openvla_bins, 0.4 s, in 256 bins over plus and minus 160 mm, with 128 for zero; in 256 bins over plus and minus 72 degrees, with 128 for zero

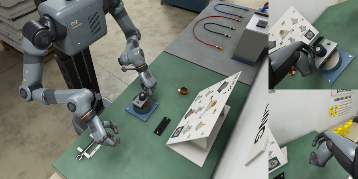R -67 200 801, 73 39 56, 11 74 -66, 9, tips 17 28 108, 26 64 109, 6 44 75, -13 40 66. L 71 17 1072, 4 65 76, -62 -58 52, 0, tips 16 -35 107, 25 -58 108, 6 -44 68, -13 -40 61. Base. Camera 918, -3 -65 -76

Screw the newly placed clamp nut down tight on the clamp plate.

128 127 128 128 128 128 23 128 128 128 128 128 128 128 128 128 128 128 128 127 127 128 127 113 110 10 127 136 130 128 122 130 128 128 129 128 128 129 128 128 128
